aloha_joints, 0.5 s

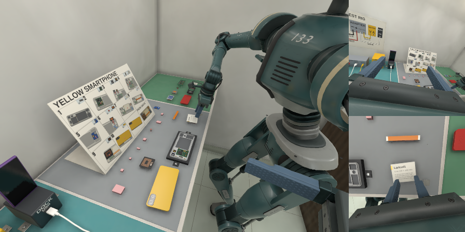R joints 59 66 -102 135 -142 70 84, 298 -234 46, 22 0 -98, -5 -100 -1, 38. L joints -18 29 66 124 -70 75 -38, 334 427 369, 86 -50 -7, -50 -86 5, 110. Torso joints 408. Base. Camera 412 519 546, 1 -82 -58, -100 -5 6
[-0.312, 0.513, 1.151, 2.157, -1.221, 1.309, -0.667, 1.00, 1.033, 1.148, -1.784, 2.349, -2.481, 1.219, 1.459, 0.35, 0.408, 0.000, 0.000, 0.000]

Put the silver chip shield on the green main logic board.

[-0.312, 0.514, 1.151, 2.158, -1.221, 1.308, -0.666, 1.00, 0.971, 1.315, -1.760, 2.374, -2.482, 1.180, 1.622, 0.35, 0.408, 0.000, 0.000, 0.000]
